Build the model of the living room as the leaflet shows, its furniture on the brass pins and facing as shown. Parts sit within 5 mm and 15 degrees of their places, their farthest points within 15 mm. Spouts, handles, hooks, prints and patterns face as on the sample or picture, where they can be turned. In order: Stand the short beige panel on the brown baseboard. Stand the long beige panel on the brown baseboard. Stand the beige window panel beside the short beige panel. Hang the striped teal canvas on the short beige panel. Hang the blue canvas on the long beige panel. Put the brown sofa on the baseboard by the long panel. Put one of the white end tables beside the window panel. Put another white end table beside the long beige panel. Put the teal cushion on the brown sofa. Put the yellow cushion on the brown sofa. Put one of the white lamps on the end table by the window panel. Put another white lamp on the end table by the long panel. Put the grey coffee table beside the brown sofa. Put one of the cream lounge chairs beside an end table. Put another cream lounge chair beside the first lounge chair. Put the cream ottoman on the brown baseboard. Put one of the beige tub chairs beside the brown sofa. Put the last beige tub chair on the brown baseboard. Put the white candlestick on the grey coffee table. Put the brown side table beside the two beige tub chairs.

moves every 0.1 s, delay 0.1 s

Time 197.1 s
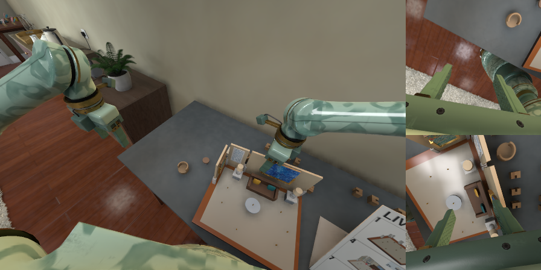C549 R555608314492600505558501581063e614529274 L433584320500600500592500460070e375554284 E512549

R557505485497504496500
R556505484497504496503
R555506483497504496500
R555507483497504496500e518502466
R554508482497503497500
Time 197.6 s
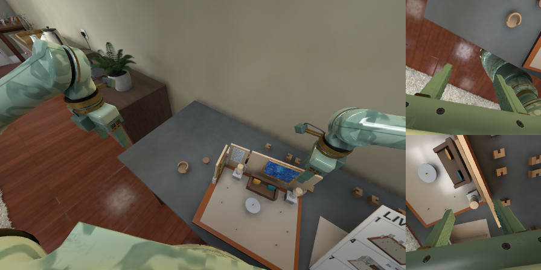C549 R584611306498600500564501577066e627531255 L433584320500600500592500460070e375554284 E512549

R553508482498503497500
R554509481498503497500
R554509481498504497503
R553510480497504497500
R553511480497503497503
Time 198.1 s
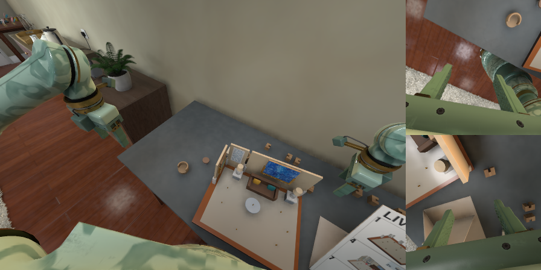C549 R615616296503600496569501572069e635536234 L433584320500600500592500460070e375554284 E512549

R552511481498503497500
R552512481498503497500
R552513480497504497500
R551514479497504497500
R551514479497503496500
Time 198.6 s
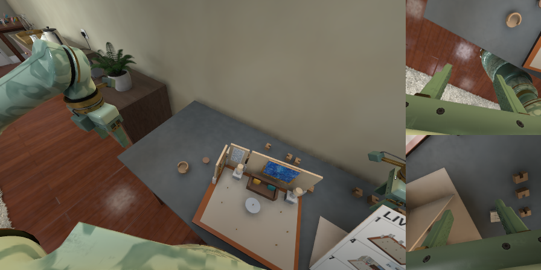C549 R640622287506599491573501568071e636539226 L433584320500600500592500460070e375554284 E512549

R551516478497503496500
R549518479498504497500
R547521480498504497500
R542525482498503497500
R534528486498502497500
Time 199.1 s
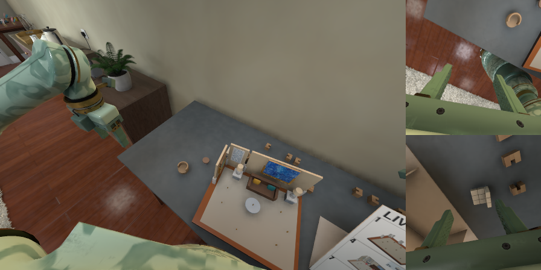C549 R665632276510599486577501563071e636542225 L433584320500600500592500460070e375554284 E512549

R522526491
R510521497
R503512500500500499500
R500504500
hold
